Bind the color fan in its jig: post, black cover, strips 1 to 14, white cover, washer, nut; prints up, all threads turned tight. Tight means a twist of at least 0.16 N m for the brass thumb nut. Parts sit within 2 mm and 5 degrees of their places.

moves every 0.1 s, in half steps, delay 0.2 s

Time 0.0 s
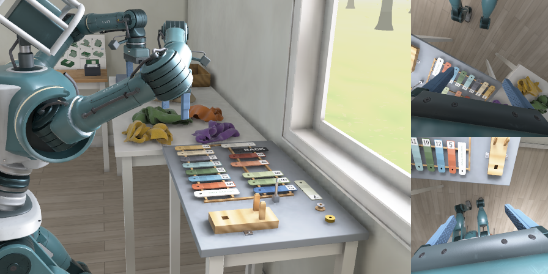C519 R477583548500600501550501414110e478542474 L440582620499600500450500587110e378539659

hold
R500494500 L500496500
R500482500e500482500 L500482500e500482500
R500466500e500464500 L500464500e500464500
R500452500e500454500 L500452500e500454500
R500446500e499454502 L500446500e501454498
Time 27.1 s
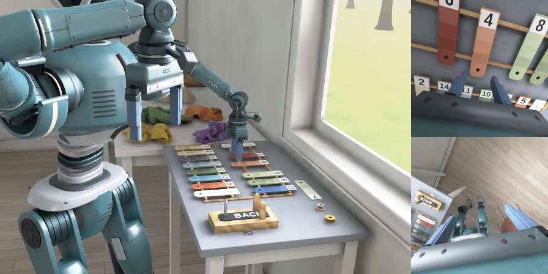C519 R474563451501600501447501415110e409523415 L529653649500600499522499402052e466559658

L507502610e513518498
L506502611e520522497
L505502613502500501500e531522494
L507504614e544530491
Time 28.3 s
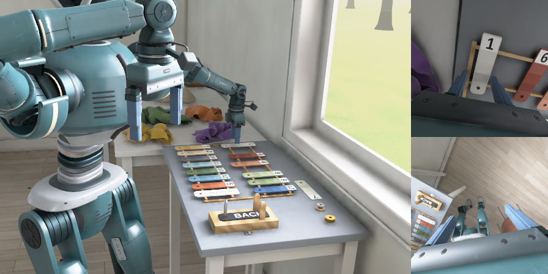C519 R474563451501600501447501415110e409523416 L532658700500600500522500402052e481572654

hold
hold
L501512494
L501522489499500502500
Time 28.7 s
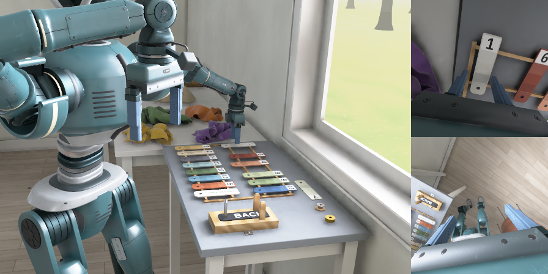C519 R474563451501600501447501415110e409523416 L532658700500600500522500402052e481572654

L500522491e500522496
L502516497
hold
L500502500
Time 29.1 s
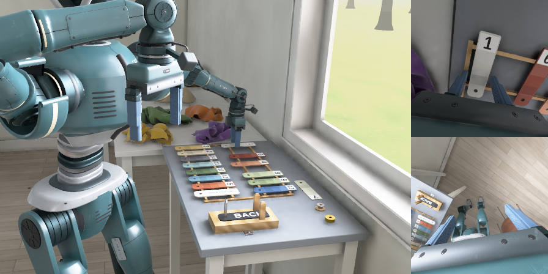C519 R474563451501600501447501415110e409523416 L532662698500600500522500402052e481575653

hold
L500500500500500500481
L500500500
Le494508499
hold
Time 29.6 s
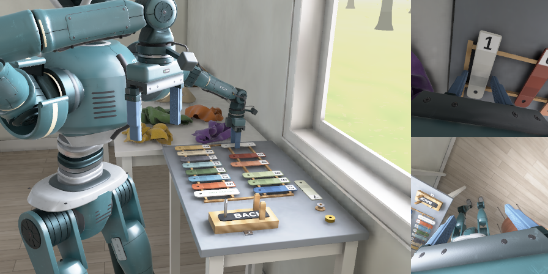C519 R474563451501600501447501415110e409523416 L532662698499600500521500402043e482576653

hold
L500502500500500500493
L500502500500500500504
hold
hold
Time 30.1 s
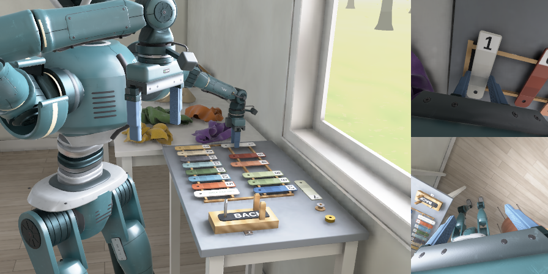C519 R474563451501600501447501415110e409523416 L532662698500600500521500402039e481577653

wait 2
L500482491
L499464477
L495462444
L494472414498500499500
L494478396e440472512
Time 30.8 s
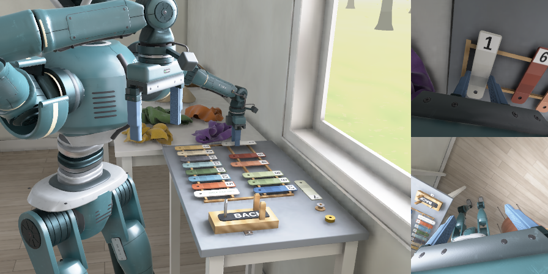C519 R474563451501600501447501415110e409523416 L532657695499600500522500402039e474570656

L495484387
L494486384
L492488383
L492488383e490488501
